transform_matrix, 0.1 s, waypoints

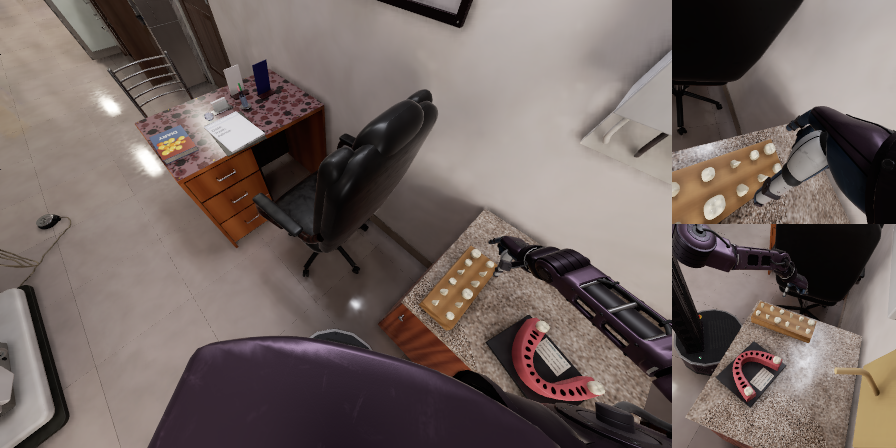R 458 -372 218, 0 0 -100, 100 0 0, 61, tips 13 -11 103, 13 89 104, 5 37 62, -9 34 56, -18 33 50. Base. Head 12 59. Camera 119 14 814, 50 11 -86, 21 -98 0
matrix: -0.001 1.000 -0.003 0.458 1.000 0.001 0.000 -0.372 0.000 -0.003 -1.000 0.218; gripper: 0.061; thumb: 0.013 -0.011 0.103; index: 0.013 0.089 0.104; middle: 0.005 0.037 0.062; ring: -0.009 0.034 0.056; little: -0.018 0.033 0.050
base: 0.000 0.000 0.000
head: 0.216 1.027

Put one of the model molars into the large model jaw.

matrix: -0.001 1.000 -0.001 0.458 1.000 0.001 0.000 -0.373 0.000 -0.001 -1.000 0.218; thumb: 0.013 -0.010 0.103; index: 0.014 0.089 0.104; middle: 0.005 0.037 0.063; ring: -0.009 0.033 0.057; little: -0.017 0.032 0.050
base: 0.003 0.008 0.022
